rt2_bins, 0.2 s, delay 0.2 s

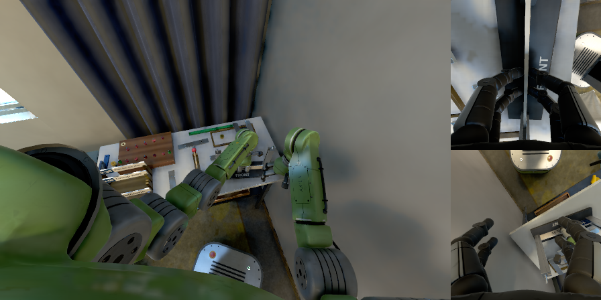R 444 -94 232, 0 0 -100, 0 100 0, 104, tips 18 -60 147, 18 60 146, -18 60 146, -18 -60 146. L 551 75 47, 2 1 -100, -93 -37 -2, 6, tips 18 11 146, 18 -11 146, -18 -11 146, -18 11 146. Base. Camera 100 21 898, 52 17 -84, 31 -95 0

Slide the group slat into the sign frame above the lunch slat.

0 128 128 128 128 128 128 44 128 128 128 128 128 128 128 128 128 128 128 128 128 128 128 128 128 128 223 128 128 128 128 128 128 128 128 128 128 128 128 128 128 128
